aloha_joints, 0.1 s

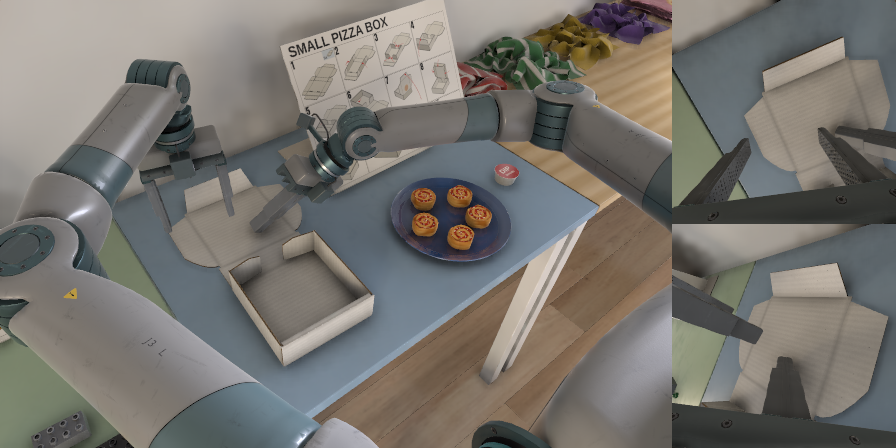R joints 79 23 -89 91 82 -41 59, 697 92 759, 26 68 -69, 23 -74 -63, 0. L joints 90 27 -87 70 91 -92 31, 736 188 798, -1 -4 -100, -21 -98 4, 100. Torso joints 521. Base. Camera 71 332 1421, 59 -39 -71, -54 -84 1
[1.579, 0.468, -1.520, 1.222, 1.587, -1.602, 0.540, 0.78, 1.383, 0.409, -1.545, 1.581, 1.434, -0.717, 1.022, 0.00, 0.521, 0.000, 0.000, 0.000]

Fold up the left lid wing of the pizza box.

[1.548, 0.496, -1.533, 1.259, 1.577, -1.563, 0.722, 0.78, 1.371, 0.399, -1.555, 1.566, 1.420, -0.712, 1.021, 0.00, 0.524, 0.000, 0.000, 0.000]
